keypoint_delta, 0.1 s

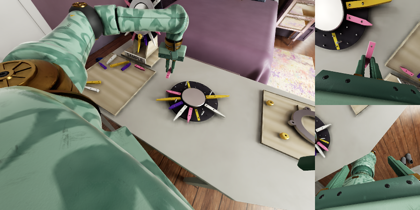R 281 199 -25, 0 100 0, 67 0 -74, 110. L 62 378 455, -1 100 -1, -96 -1 26, 13. Base. Head 48 57. Camera 455, 0 84 54, 100 0 0

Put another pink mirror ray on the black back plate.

R500500500500500500500500500 L558501489515501498490500504 B500500500
